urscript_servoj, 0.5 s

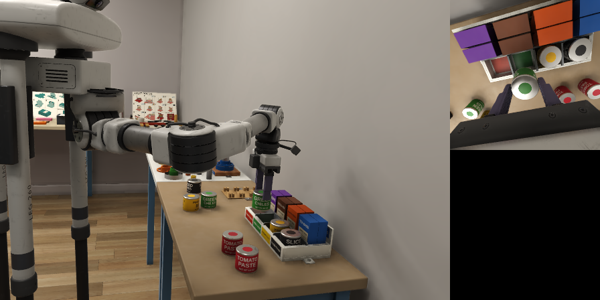R joints 43 91 -83 110 -86 97 -131, 694 95 123, -1 0 -100, 32 -95 -1, 53. Torso joints 612. Base. Camera 621 -958 452, -4 98 -20, 100 6 6
servoj([0.7571, 1.5884, -1.4424, 1.9277, -1.4985, 1.6866, -2.2930])
rq_move(132)
set_torso([0.612])
set_base([0.000, 0.000, 0.0000])

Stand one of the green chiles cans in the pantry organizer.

servoj([0.7470, 1.5942, -1.4403, 1.9020, -1.5010, 1.6872, -2.3088])
rq_move(141)
